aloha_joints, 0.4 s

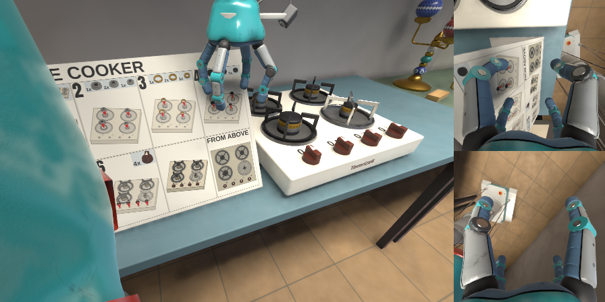R joints 91 103 -77 134 -69 86 -11, 304 -368 347, 1 1 -100, -49 -87 -1, 126, tips 0 -73 123, 72 0 123, 0 72 123, -72 0 123. L joints 46 76 -47 129 -96 91 -2, 342 319 212, -1 0 -100, 45 -89 0, 84, tips 0 49 123, 49 0 123, 0 -49 124, -49 0 123. Torso joints 531. Base. Head 52 38. Camera 130 68 338, 49 62 -61, 78 -62 0
[0.809, 1.330, -0.819, 2.256, -1.670, 1.581, -0.031, 0.67, 0.000, 0.049, 0.123, 0.049, 0.000, 0.123, 0.000, -0.049, 0.124, -0.049, 0.000, 0.123, 1.583, 1.800, -1.338, 2.334, -1.212, 1.504, -0.193, 1.00, 0.000, -0.073, 0.123, 0.072, 0.000, 0.123, 0.000, 0.072, 0.123, -0.072, 0.000, 0.123, 0.531, 0.000, 0.000, 0.000, 0.902, 0.659]

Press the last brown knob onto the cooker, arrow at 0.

done
